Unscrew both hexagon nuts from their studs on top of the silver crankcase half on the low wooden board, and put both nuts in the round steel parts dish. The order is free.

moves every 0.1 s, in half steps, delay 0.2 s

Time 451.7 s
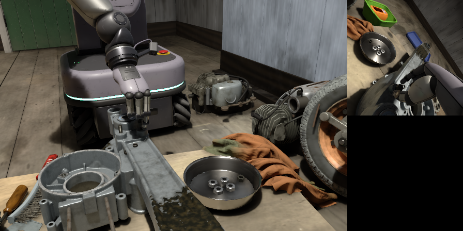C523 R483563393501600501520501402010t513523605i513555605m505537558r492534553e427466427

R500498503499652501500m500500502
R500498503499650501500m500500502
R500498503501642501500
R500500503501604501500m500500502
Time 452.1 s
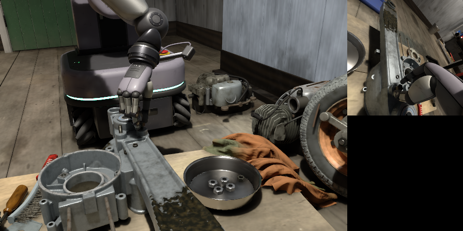C523 R483563393501600500441500419009t513524605i513555605m505537560r492534555e440474428

hold
R500500503
R501498501500506500500
hold
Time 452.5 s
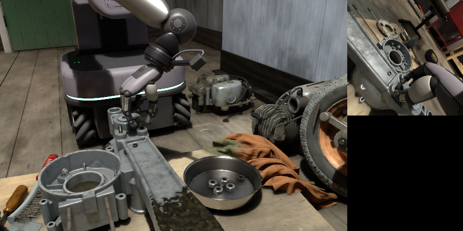C523 R483563393500600500407500462009t513524605i513555605m505537562r492534555e446481430

R500498500
R500498500500502500500t500506500i500495500
R500498500500508500500
Rt500503500
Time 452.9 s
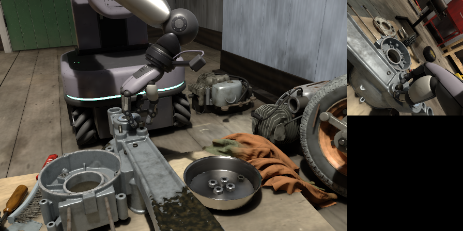C523 R483563393500600500407500464007t513525605i513554606m505537563r492534555e447481430

R499498501500504500500t501505498i501496498m500500499
R499498501499474501500t500508497i501493497m500500497r500500497
R497498503499430501500
R499496501499388499500i501493498m500500497
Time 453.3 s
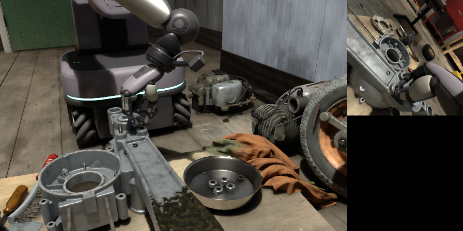C523 R483563393500600501406500465003t513528604i513550605m506537561r492534555e447481430

R497496503500364500500t500508498m500500497r500500498e428438484
R499496501500354500500r500500498
R497498500500352500500i501494499m500500497r500500498
R497498500500350500500
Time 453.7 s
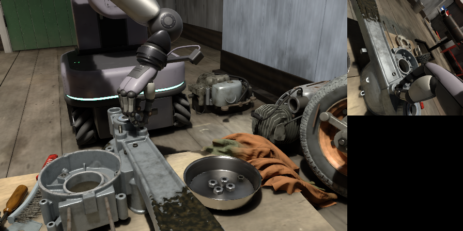C523 R483563393500600500447500415003t513528605i513550605m506537558r492534551e438472428

R497498500500350500500m500500497r500501498
R497498500500350500500
R499498499500350500500
R499498499500350500500
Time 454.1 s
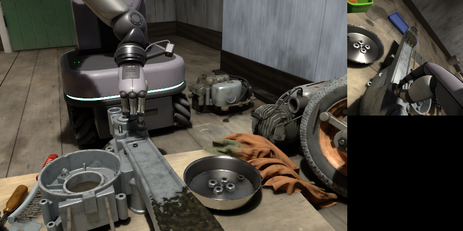C523 R483563393500600500526500403003t513528605i513550605m506537555r492535549e424466427

R500498497500350500500
R500498497499350499500
R500498497500350500500e534516498
R500498497500352500500
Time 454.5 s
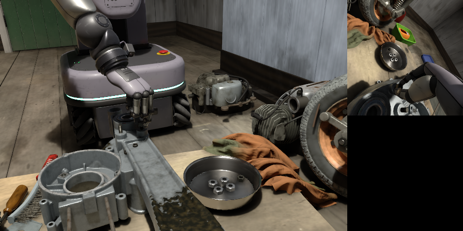C523 R483563393500600500583500444003t513528605i513550605m506537554r492535549e420463427

R500498497499352501500
R500498497500370500500
R499498499500404500500
R500498500500466500500t499504499i500497499
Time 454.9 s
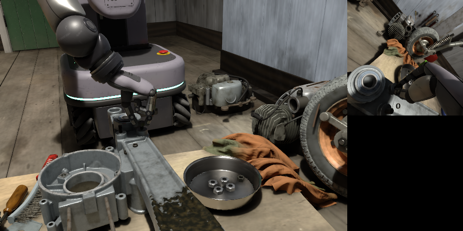C523 R483563393500600500595500530003t514528605i513550606m506537554r492535549e427470426

R499498501500542500500t500499500i500499500e484470504
R499498501499600501500t500497500i500501500
R497498500500636500500t500497500i500502500
R497498500500648500500t500496500i500503500
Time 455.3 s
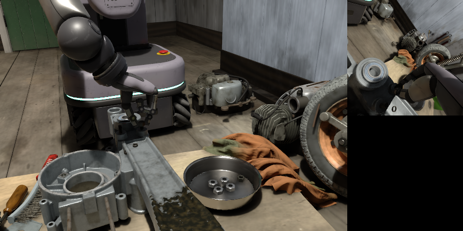C523 R483563393500600500596500528005t514527605i513551606m506537554r492535549e428470426

R497498503500652500500
R497498503499652501500
R497498503500650503500m500500502r500499502
R496498501500650503500t499501500m500500504r500499504e514520494
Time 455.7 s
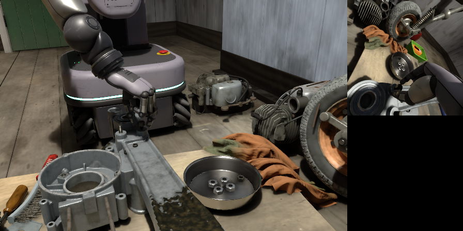C523 R483563393501600501586500449010t514523605i513554606m506537554r492535549e420463427

R496498501499650501500r500499505
R497498503499652501500r500500504
R499498501499652501500m500500502
R500498500499652501500r500500502
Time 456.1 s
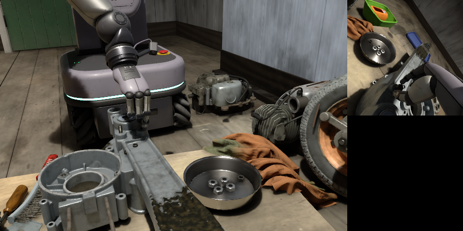C523 R483563393501600501521501402009t513524605i513554606m506537558r492534554e424467427

R500498500500650503500m500500502r500500501
R500498503500650503500
R500498503500650503500m499500502
R501498504500626503500
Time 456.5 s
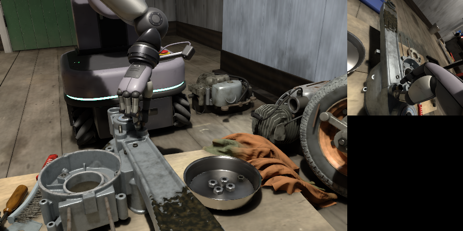C523 R483563393501600500441501419009t513524605i513554606m506537560r492534555e438473428

R500498506501582501500m500500502
hold
R499498501m500500501
hold
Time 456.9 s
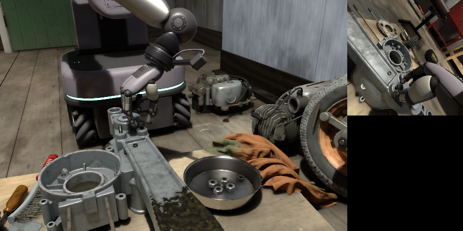C523 R483563393500600501407500462009t513524605i513554606m505536562r492534555e446481429

hold
R500500500499508501500t500506500i500494500
R500500500497516500500t500505499i500494499
Rt500509498i501490497m500500498r500500498
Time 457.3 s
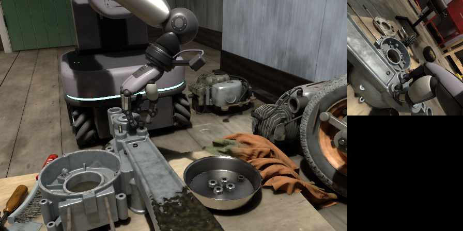C523 R483563393500600501407500464007t513525605i513553606m505536562r492534555e446481429

R499498501500498500500t500502499i501496499m500501500r500500501
R499498501500452500500t501506498i501492498m500500499r500500499
R499498501500406500500t501508498i501491498m500500497r500500498
R499498501500372500500m500500497e435442482
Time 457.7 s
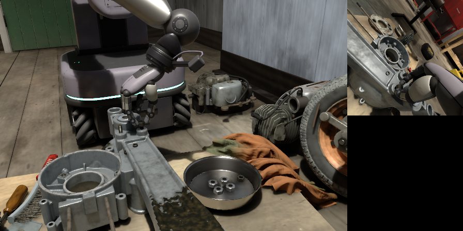C523 R483563393500600500407500464003t513527604i513550606m505537562r492534555e446481429

R499498501500356500500m500500497r500500498
R499498501500352500500m500500497r500500498
R499498501500350500500t500508498i501493498r500500498
R499498501500350500500t500507498i501494498m500500497r500500498
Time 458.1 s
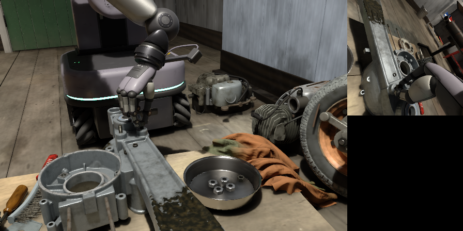C523 R483563393500600500455500411003t513527605i513549606m505537558r492534552e435472427

R499498501500350500500t499506498i501495498r500501498
R499498501500350500500t499505499i501496499m500500499
R499498499500350500500t499506498i501495498m500500501r500501500
R499498499500350500500t499508498i501492497
